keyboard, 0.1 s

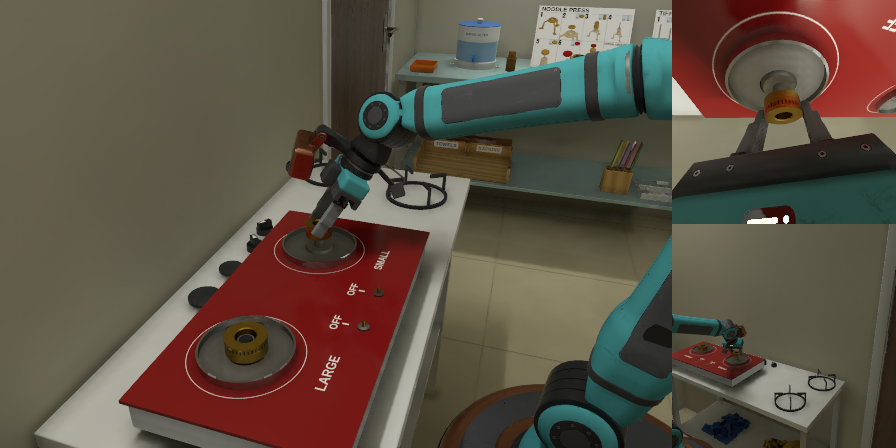R -31 465 866, -54 84 -7, 12 0 -99, 47. Camera 593, 0 47 88, 100 0 0

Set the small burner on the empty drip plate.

> f3 s1 x9
